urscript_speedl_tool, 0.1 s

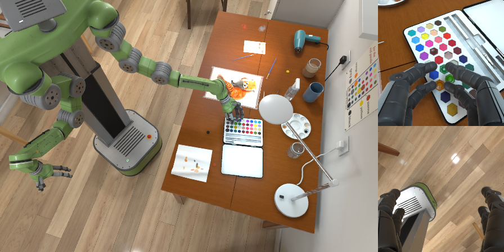R -711 1213 266, 6 99 -9, -90 1 -44, 126, tips 18 -74 147, 18 74 147, -18 74 147, -18 -74 147. L 248 1309 637, 52 75 -41, -60 -2 -80, 12, tips 18 13 146, 18 -14 147, -18 -15 146, -18 12 146. Base. Camera 1352, -3 91 41, 100 3 0

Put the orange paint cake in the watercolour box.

speedl(in_tool([0.000, 0.000, 0.000, 0.00, 0.00, 0.00]), a=5) # right
rq_move(0) # right
set_thumb([0.000, 0.000, 0.000]) # right
set_index([0.000, 0.000, 0.000]) # right
set_middle([0.000, 0.000, 0.000]) # right
set_ring([0.000, 0.000, 0.000]) # right
speedl(in_tool([0.020, 0.045, -0.062, 0.02, 0.02, 0.02]), a=5) # left
rq_move(180) # left
set_thumb([0.000, 0.000, 0.000]) # left
set_index([0.000, 0.000, 0.000]) # left
set_middle([0.000, 0.000, 0.000]) # left
set_ring([0.000, 0.000, 0.000]) # left
set_base([0.000, 0.000, 0.00])
